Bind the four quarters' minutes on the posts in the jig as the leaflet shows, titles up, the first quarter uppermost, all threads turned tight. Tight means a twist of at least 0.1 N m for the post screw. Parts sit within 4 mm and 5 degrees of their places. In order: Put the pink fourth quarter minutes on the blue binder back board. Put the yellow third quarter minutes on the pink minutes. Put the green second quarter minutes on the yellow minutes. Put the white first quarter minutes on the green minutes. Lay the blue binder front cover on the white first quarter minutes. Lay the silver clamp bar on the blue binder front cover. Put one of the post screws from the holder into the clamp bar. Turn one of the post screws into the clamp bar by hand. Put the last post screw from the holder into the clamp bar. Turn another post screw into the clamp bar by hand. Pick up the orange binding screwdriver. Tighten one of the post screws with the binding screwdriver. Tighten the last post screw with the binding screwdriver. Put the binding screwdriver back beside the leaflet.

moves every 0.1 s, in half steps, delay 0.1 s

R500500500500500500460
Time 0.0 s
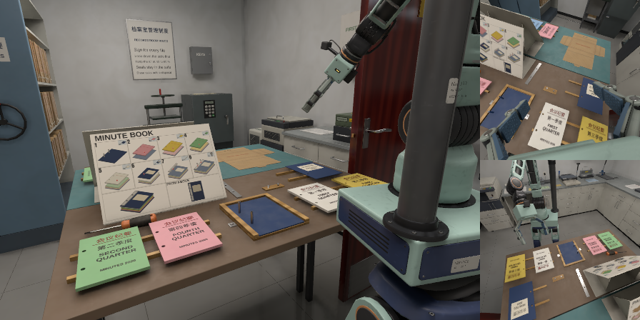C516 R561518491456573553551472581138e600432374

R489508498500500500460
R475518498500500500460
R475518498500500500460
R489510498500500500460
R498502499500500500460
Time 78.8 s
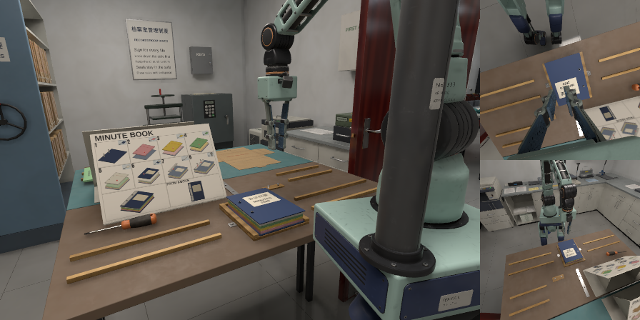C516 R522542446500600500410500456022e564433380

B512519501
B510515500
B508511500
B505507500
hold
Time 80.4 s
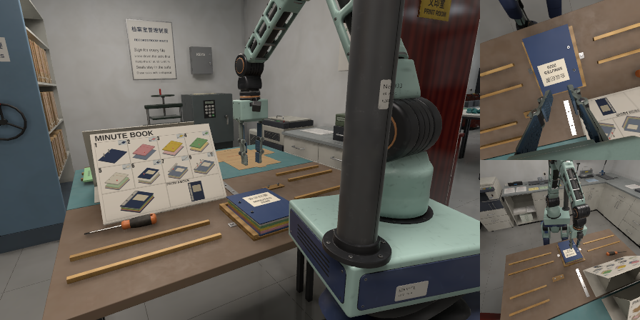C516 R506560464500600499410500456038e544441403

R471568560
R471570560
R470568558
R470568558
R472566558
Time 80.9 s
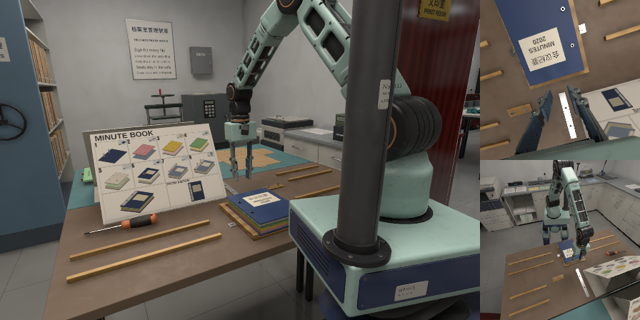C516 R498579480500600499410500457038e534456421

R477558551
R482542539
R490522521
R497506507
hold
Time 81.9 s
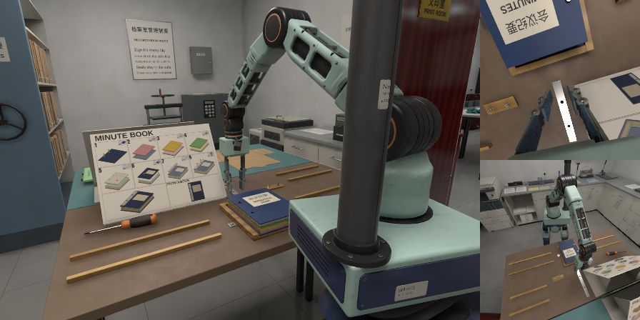C516 R492592492500600500409500457038e528470432

R503508497
R505510497
R504508499
R504508499
R503510497
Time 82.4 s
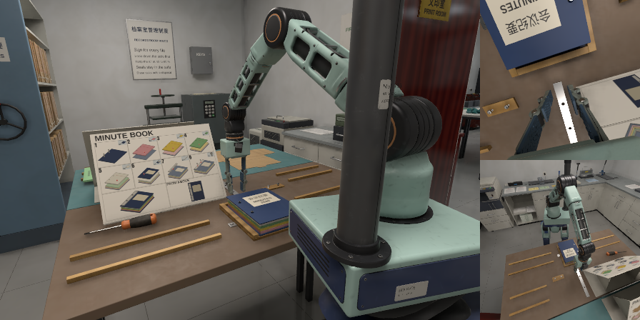C516 R493594492500600500410500457038e529470432

R504510499
R502510500
R500512500
R498512500
R498510500
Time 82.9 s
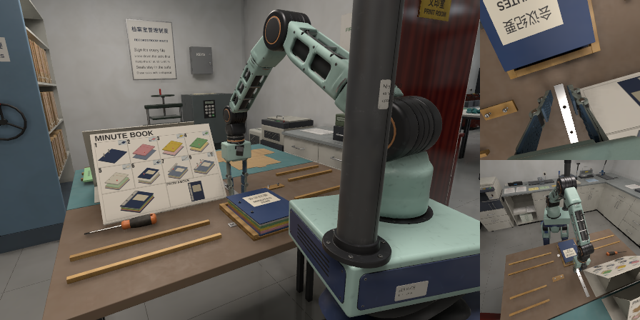C516 R494597491500600500410500457038e528471433

R500510500
R500510500
R500500500
hold
hold
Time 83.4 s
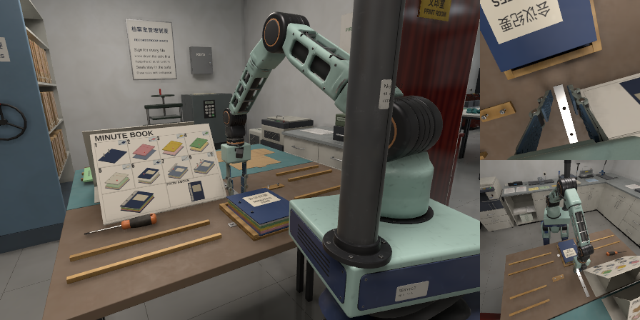C516 R493598491500600500410500457038e528472433

hold
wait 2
R502500500
R502500500502502500462
hold
R500500500500500500500
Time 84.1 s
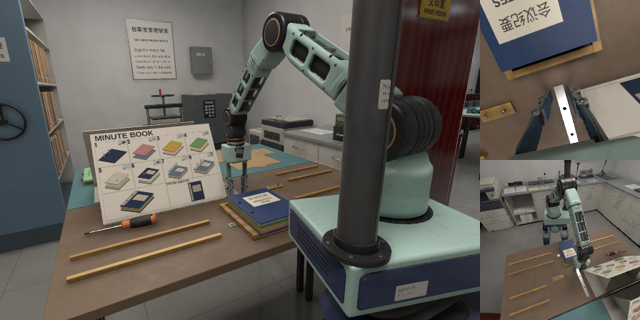C516 R494598491500600500409500458037e528472433

hold
R500500500
hold
hold
R507498503
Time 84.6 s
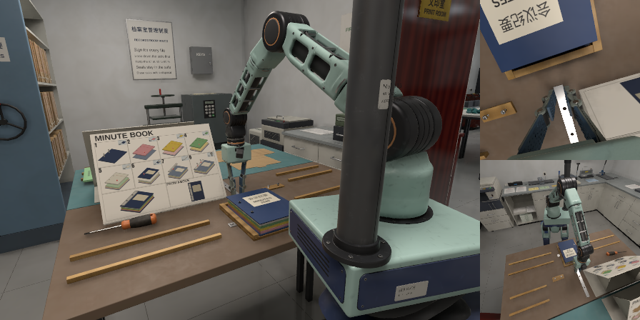C516 R494598491500600501409500458021e528472433

R516498508
R526498513
R528500514
R527500512
R521500510500500500524
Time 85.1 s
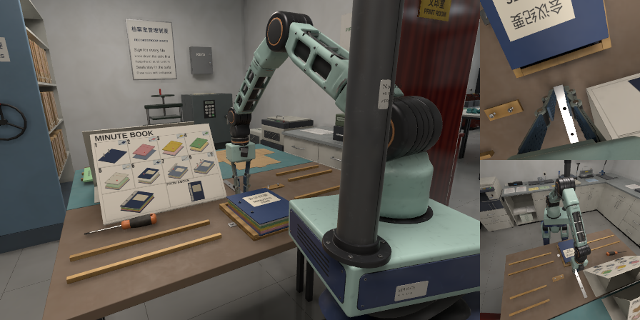C516 R498598494500600500409500458021e531471434

R512500506
hold
hold
hold
hold
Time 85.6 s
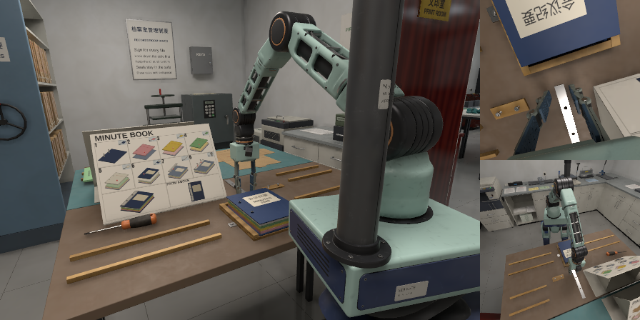C516 R501598495500600500409500458045e532471435

R497496505
R483484533
R470474565
R461476581
R463486579
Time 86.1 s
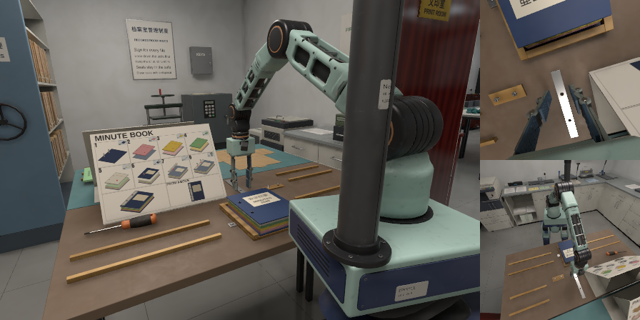C516 R497594504500600500409500458045e531475437

R476494549
hold
R500498502
hold
hold
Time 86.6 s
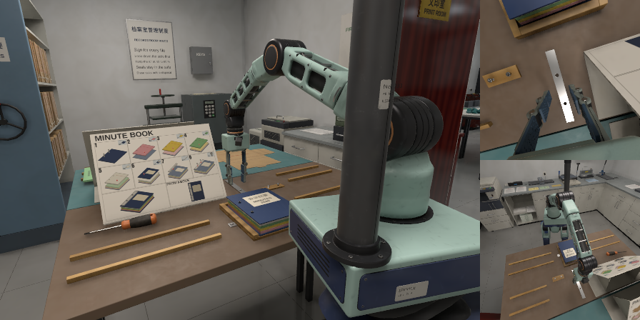C516 R493592513500600500409500458045e529485442

R498504500
R498506500
R498510500
R498508500500498500500
R498508500
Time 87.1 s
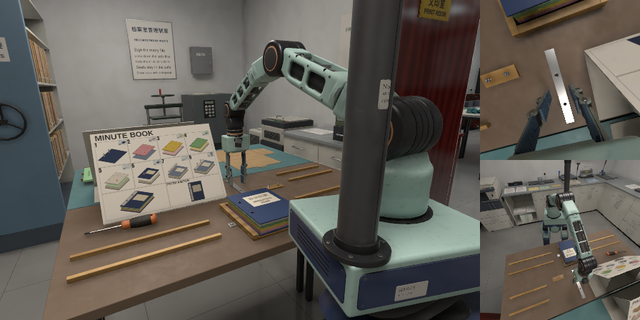C516 R493594513500600500409500458045e529486442

R498508500
R498510500
R500512500
R500512500
R500512500
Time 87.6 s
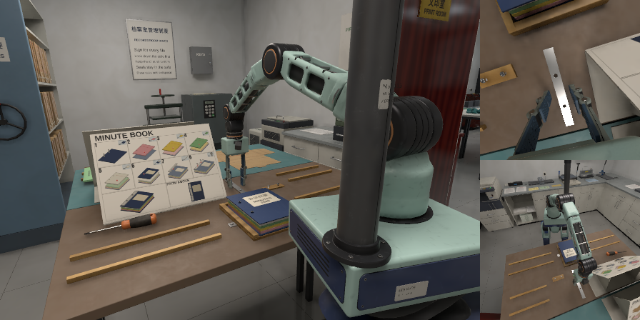C516 R492597513500600500410500457045e528488443

R500510500
R500510500
R500510500
R500500500
hold
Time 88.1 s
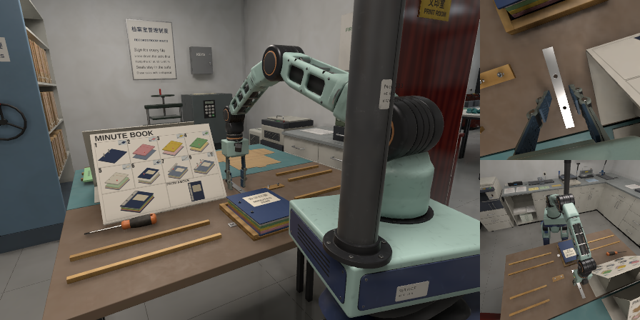C516 R492598513500600500410500457045e528489443

hold
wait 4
R500500500500500500490
R500500500500500500490
R500500500500500500490
R500500500500500500463
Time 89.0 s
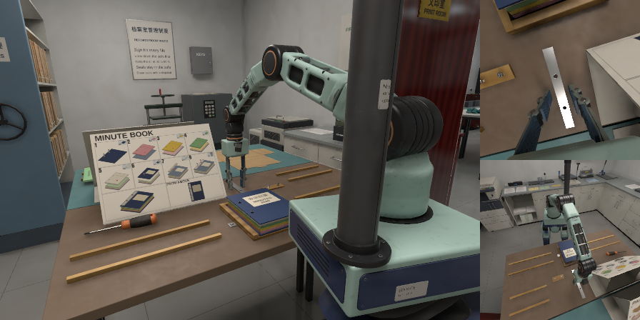C516 R492598513500600500410500457037e528489443

hold
hold
hold
hold
R500498500
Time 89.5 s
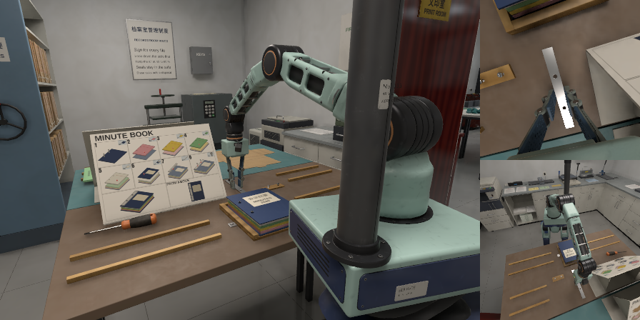C516 R492598513500600500410500457021e528489443

R500488500
R500476500
R500466500
R500464500
R500476500500500500500
